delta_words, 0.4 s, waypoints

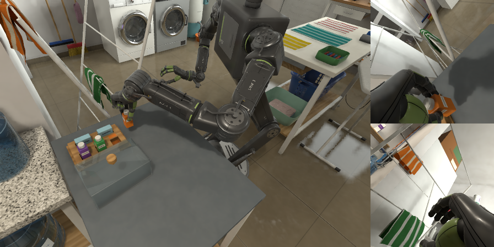R -85 676 1081, -89 42 -18, -41 -91 -8, 45, tips 15 17 125, 21 77 125, 4 77 125, -12 77 122, -28 79 110. L -196 544 594, -14 98 -11, 58 -1 -81, 25, tips 15 -26 124, 24 -65 125, 7 -66 125, -10 -41 57, -22 -41 51. Base. Camera 1495, 4 70 72, 100 -6 0

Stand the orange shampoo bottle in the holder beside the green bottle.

R right 0 tipaway 0 close 1t500500500i500500500m500501500r500500500l500500500 L left 21 up 9 near 46 ccw 2 close 15t502478493i498512497m499511496r500499499l500500500 B500500500
